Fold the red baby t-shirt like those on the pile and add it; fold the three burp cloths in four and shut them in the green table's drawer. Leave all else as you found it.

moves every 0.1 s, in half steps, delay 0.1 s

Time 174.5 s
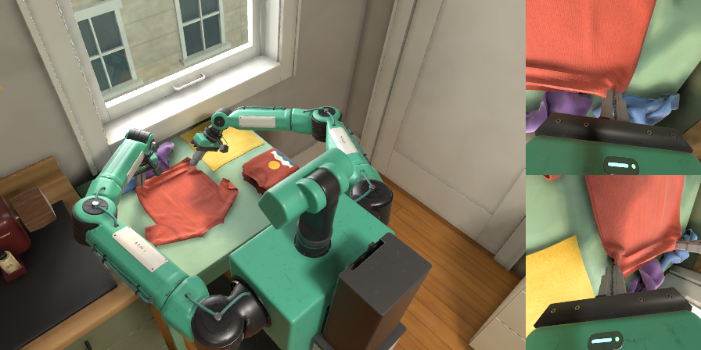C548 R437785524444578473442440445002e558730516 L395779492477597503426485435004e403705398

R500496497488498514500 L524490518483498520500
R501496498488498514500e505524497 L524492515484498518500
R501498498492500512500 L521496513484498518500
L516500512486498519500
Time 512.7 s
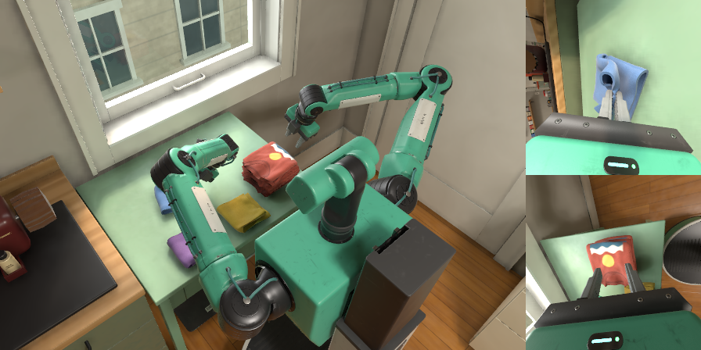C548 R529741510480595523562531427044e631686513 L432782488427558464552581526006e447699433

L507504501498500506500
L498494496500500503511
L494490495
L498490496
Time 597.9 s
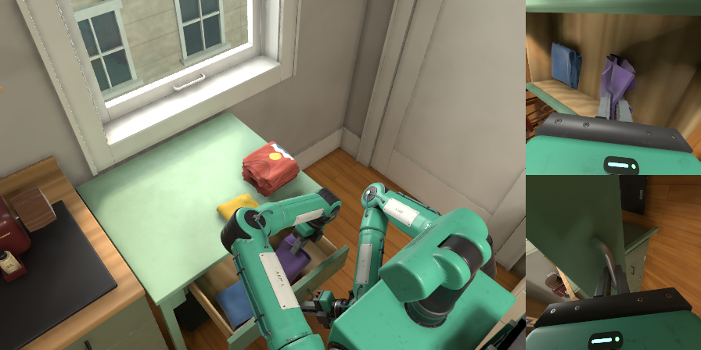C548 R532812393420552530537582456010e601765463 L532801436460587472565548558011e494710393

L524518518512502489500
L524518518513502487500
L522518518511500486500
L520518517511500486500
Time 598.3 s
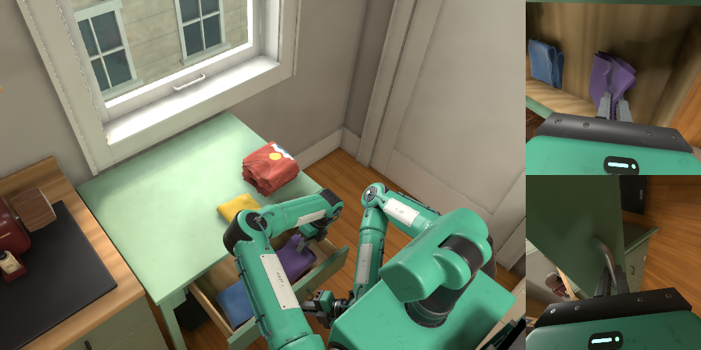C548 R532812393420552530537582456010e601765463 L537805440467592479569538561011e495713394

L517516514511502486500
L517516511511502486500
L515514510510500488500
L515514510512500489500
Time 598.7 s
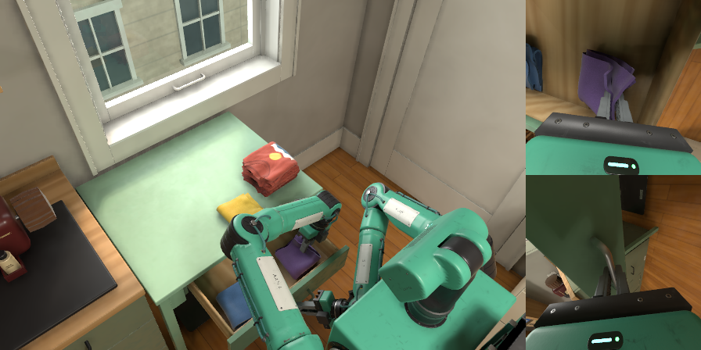C548 R532812393420552530537582456010e601765463 L541810444477596487573526563011e493716393

L514514509512500489500
L512514507510500488500
L509512508510502488500
L508512506510502488500
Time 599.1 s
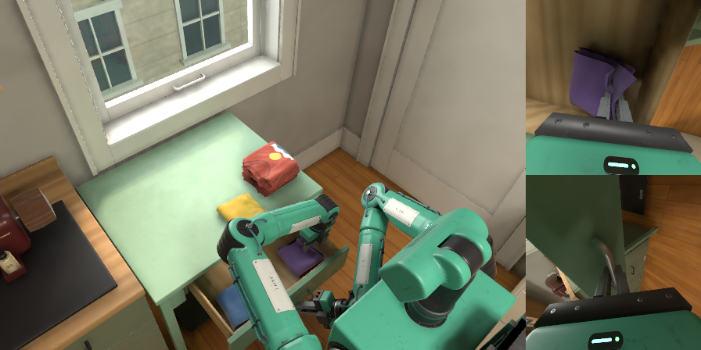C548 R532812393420552530537582456010e601765463 L544813446485599494575515564011e490719392

L507510504510500488500
L504506501
hold
hold
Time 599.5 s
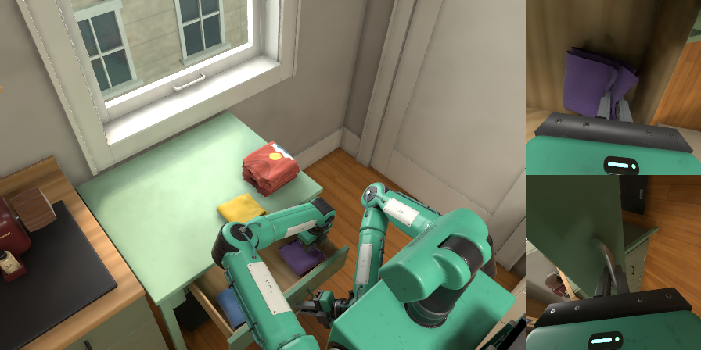C548 R532812393420552530537582456010e601765464 L545815447491600499576507565011e487721390

hold
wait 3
L501498498503500497510
L501498498504500495515
L498496499505500494500
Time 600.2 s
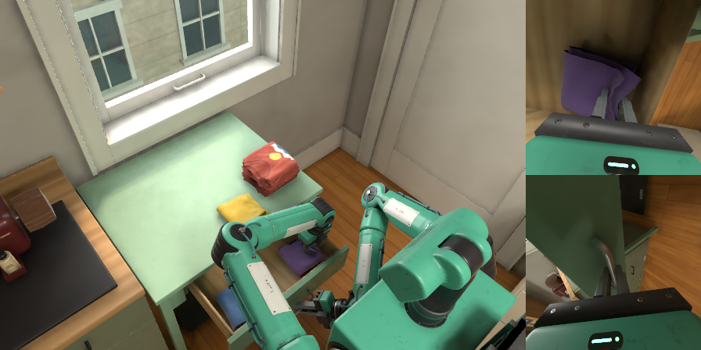C548 R532812393420552530537582456010e601765463 L545815447492600500576506565026e487721390

L500496500505500494504
L501496498504500495500
L501496498504502495500
L501488498
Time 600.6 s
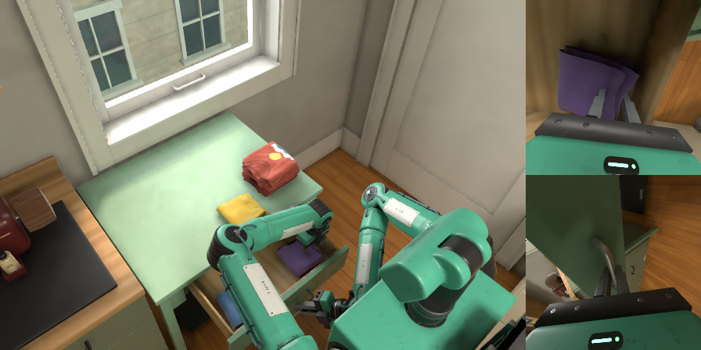C548 R532812393420552530537582456010e601765463 L545814447496600503576501564030e484721388

L501478498501500498500
L501472498
L500470497
L501468498501500498500
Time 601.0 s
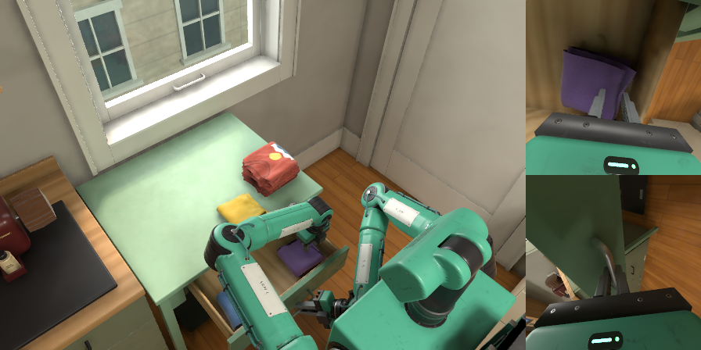C548 R532812393420552530537582456010e601765463 L545810447498600504577499564030e482719388

L500466500503500500503
L497464497501500498500
L494460495501500498500
L491458492503500497500
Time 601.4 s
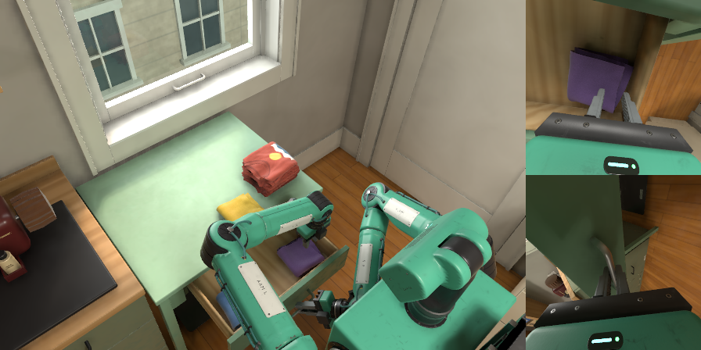C548 R532812393420552530537582456010e601765464 L545803447499600505577498564033e481715387

L488456490502500494505
L480452489504500493500
L476450488505500494500
L475448487504500493500
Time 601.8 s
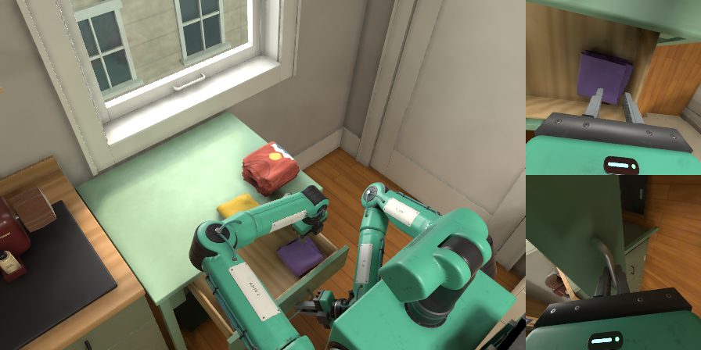C548 R532812393420552529537582456010e601765464 L541793445503600508576493564038e475710383

L477448487505502491500
L485466490
L495488496501500498503
hold
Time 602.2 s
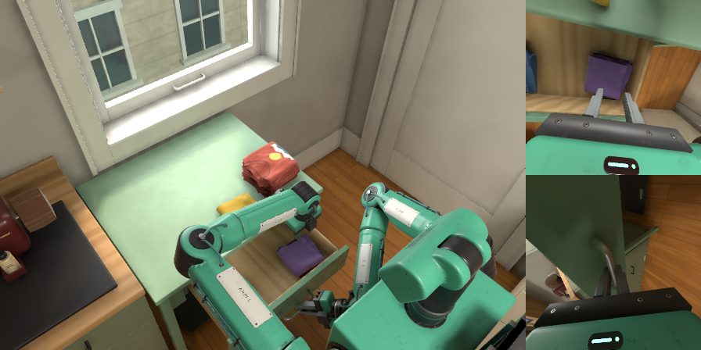C548 R532812393420552529537582456010e601765464 L537784443507599511576487563038e467706376

L501500498
hold
L500498497
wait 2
L487482500501500498500
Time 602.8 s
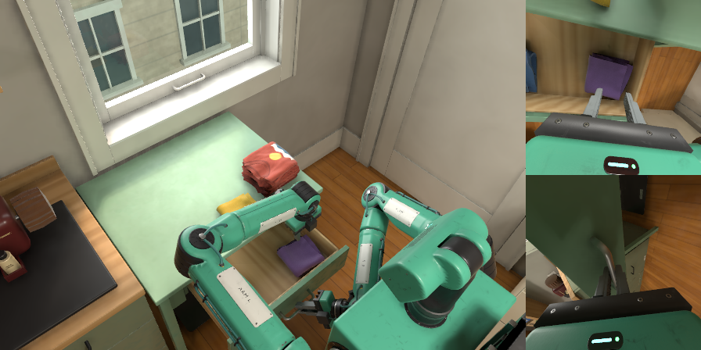C548 R532812393420552529537582456010e601765464 L537785443507599511576488563041e467706376

L472466500502500494503
L463460504502500494500
L461464509502500494500
L459470515502500494500
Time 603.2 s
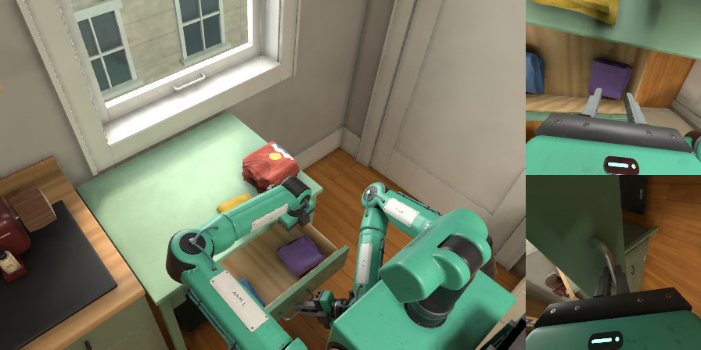C548 R532812393420552529537582456010e601765464 L531778444510599512576484563044e463704372

L456476518502500494503
L451484525504500493500
L445486529504500493500
L438488537504500495500
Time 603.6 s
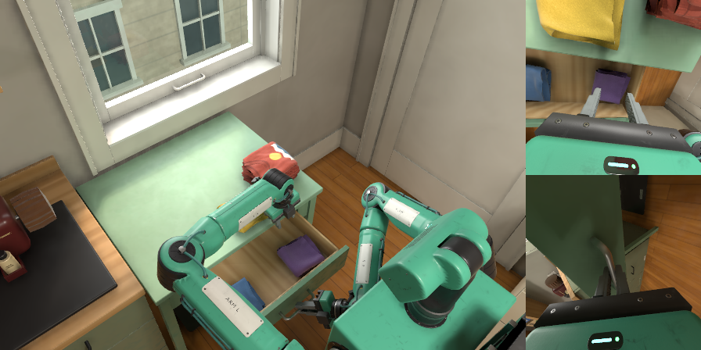C548 R532812393420552530537582456010e601765464 L520774449515598514575479563047e458705368

L436488546504500495503e497508497
L438492547502500494500
L443494544504500495500
L453498539
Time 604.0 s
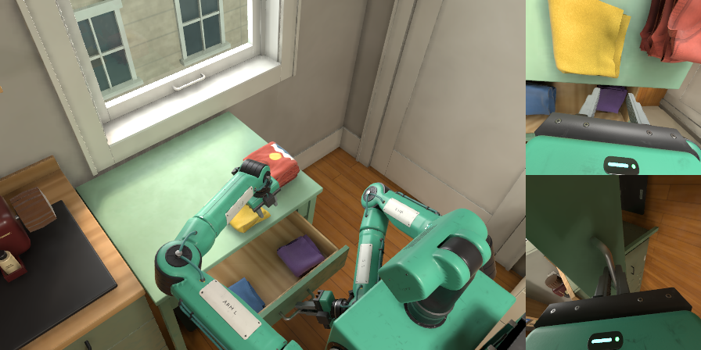C548 R532812393420552530537582456010e601765464 L506772459519597516574475562050e457707366

L462500536503500497500
L466504534
L468508533503500500503
L471512528
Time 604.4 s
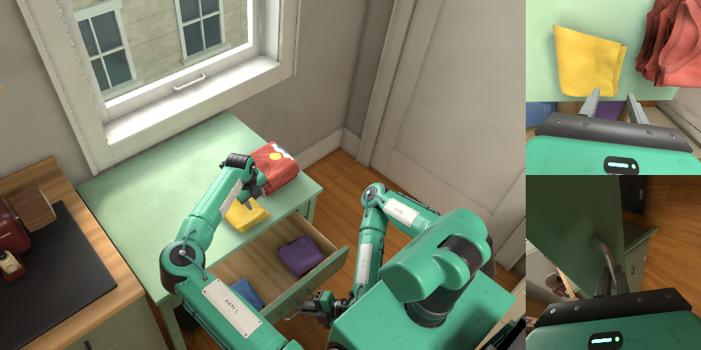C548 R532812393420552530537582456010e601765464 L498773468521596517574473562050e459710369

L477512525
L489506514
L495500503
hold
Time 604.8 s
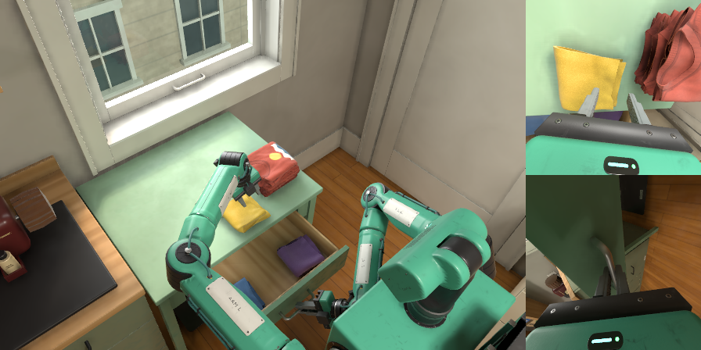C548 R532812393420552530537582456010e601765463 L494775472521596517574473562053e461713372

hold
hold
hold
L506510499500500500493
L510522500499500502487
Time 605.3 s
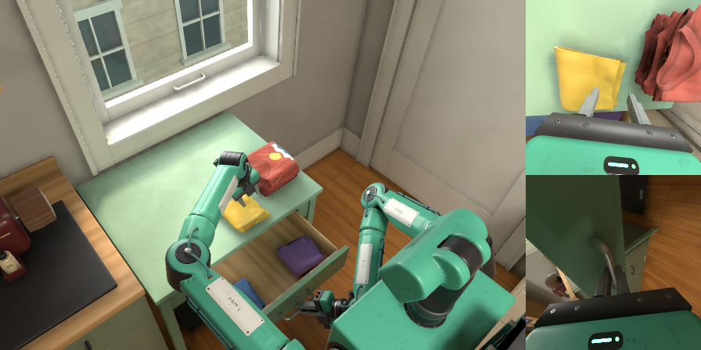C548 R532812393420552530537582456010e601765464 L493776472521596518574473562050e461713372

L509526502
L506520502499500502500
L503516500
L501514498499500502500
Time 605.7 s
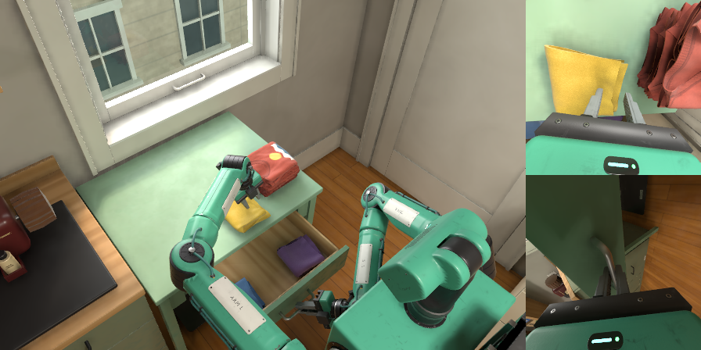C548 R532812393420552530537582456010e601765463 L495781473520597516574474562040e463715373

L501514498
L501514498500500503497
L501510498
L500508497499500502500
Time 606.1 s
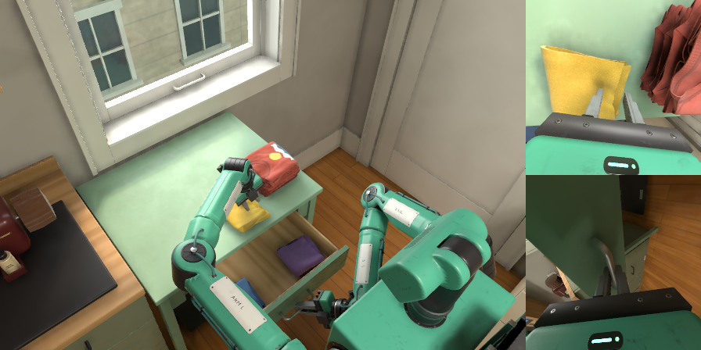C548 R532812393420552530537582456010e601765463 L495784473519597516574475562037e464717374

L497506495
L495504491497500503505
L489502488496500505500
L484504484495500506505
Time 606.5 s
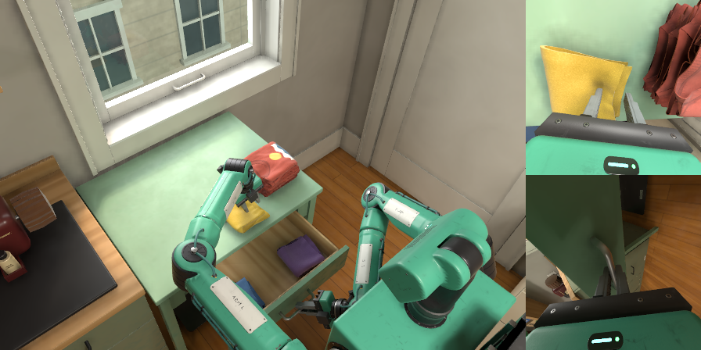C548 R532812393420552530537582456010e601765464 L494785472517597514575478563041e464717374

L481504482492500509500
L478506479491500511505
L478508479490500512500
L477508478489500514500
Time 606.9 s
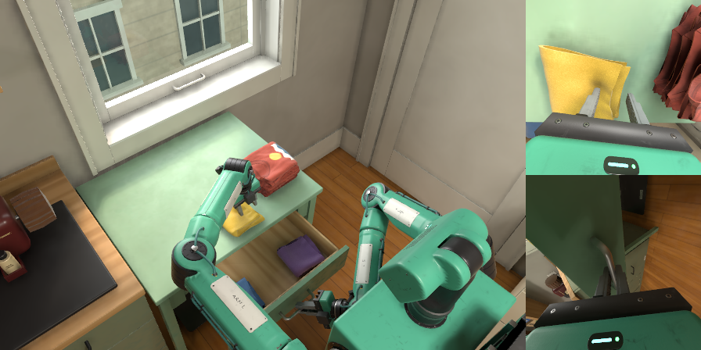C548 R532812393420552530537582456010e601765464 L490786469510599509576486564050e464715374

L477508478489500514500
L478508479486500514500
L483508483486500517500
L486508486486500517500
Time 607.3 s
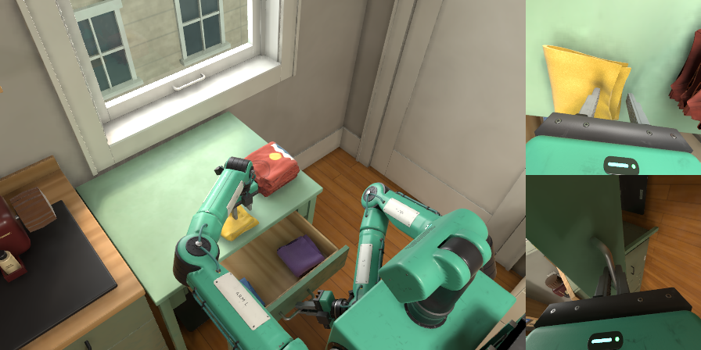C548 R532812393420552530537582456010e601765464 L486787465500600500577501564050e465713375

L492508491486500517500
L497508495489500514500
L500506497492500509500
hold
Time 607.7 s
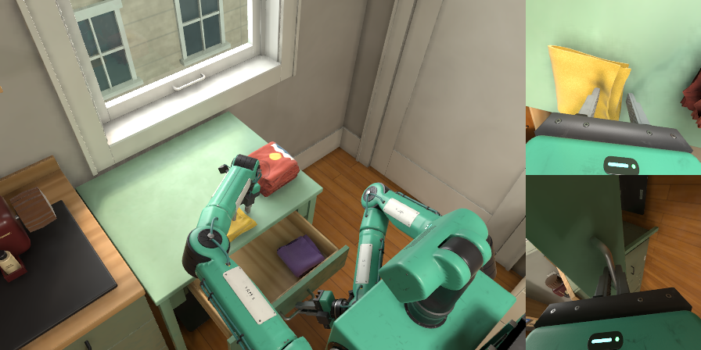C548 R532812393420552530537582456010e601765464 L484788464488599491576515563050e471711380

hold
L498504496
L498504496501500498494
L497504495500500500500
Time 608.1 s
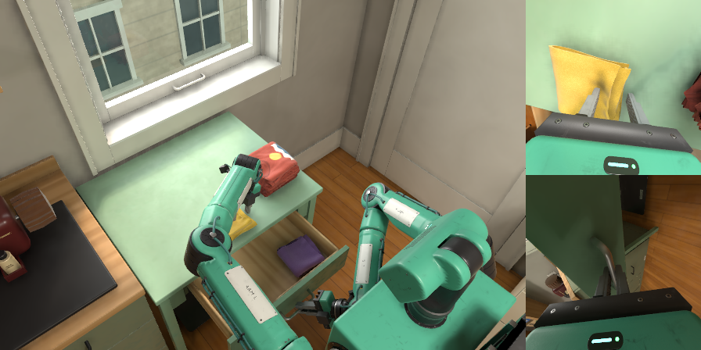C548 R532812393420552530537582456010e601765464 L484788464487599490576516563051e472711381

L497504495499500502494
L495504493497500503500
L497504495497500503495
L495504493497500503500
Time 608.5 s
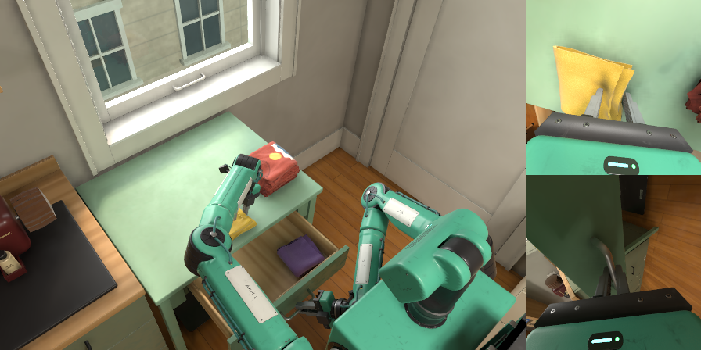C548 R532812393420552530537582456010e601765464 L483788463485598488575519563035e472711381

L495504493497500503494
L495504493497500503500
L495504493497500503494
L494504492
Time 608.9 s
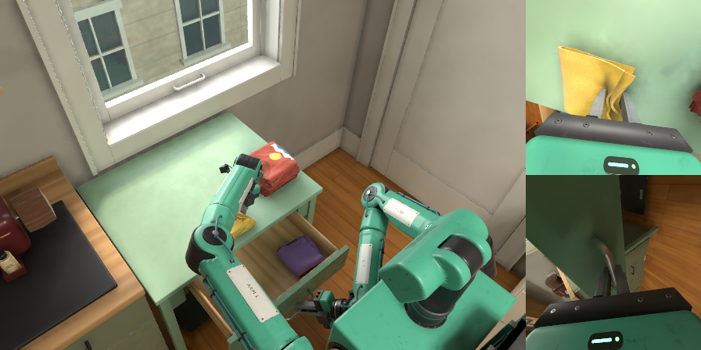C548 R532812393420552530537582456010e601765464 L482788462483597486575522563025e473711381

L495504493497500503493
L494502492
L495504493497500503490
L494504492496500502490
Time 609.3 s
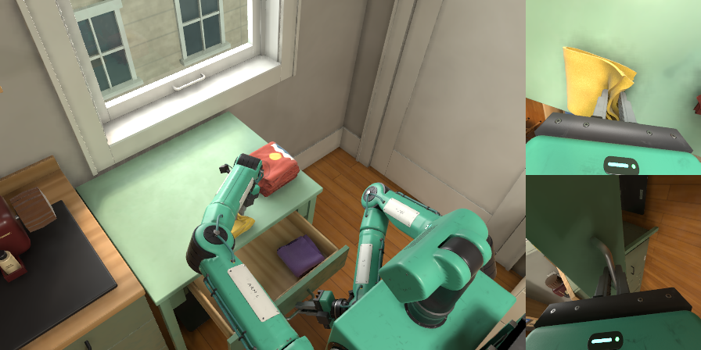C548 R532812393420552530537582456010e601765464 L481787461480597484574525562016e473710381

L495504493497500503492
L497504495499500502492
L500504497500500500493
L500506497500500500494
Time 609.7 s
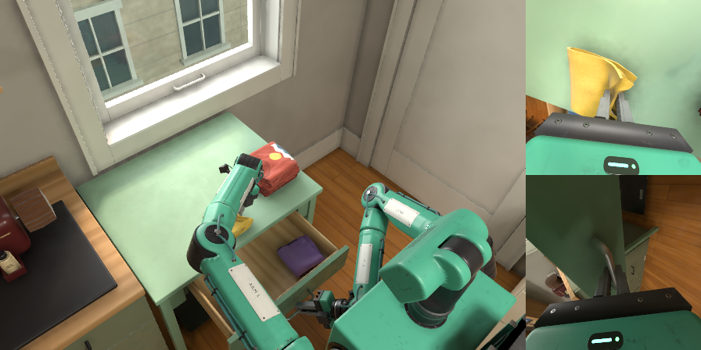C548 R532812393420552530537582456010e601765464 L481787461479596482574528562012e474710382

L500506497500500500494
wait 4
L500496497
L498488496
L498480496
